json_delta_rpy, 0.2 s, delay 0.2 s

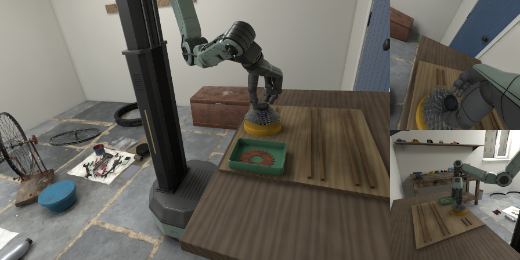R 494 -265 968, 0 1 -100, 54 84 0, 47, tips 19 23 149, 31 89 150, 8 90 150, -13 48 80. Base. Camera 598 -1046 1298, -38 79 -48, 92 37 -12

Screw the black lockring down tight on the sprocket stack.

{"arm": {"position": {"x": -0.1, "y": 0.5, "z": -0.4}}}
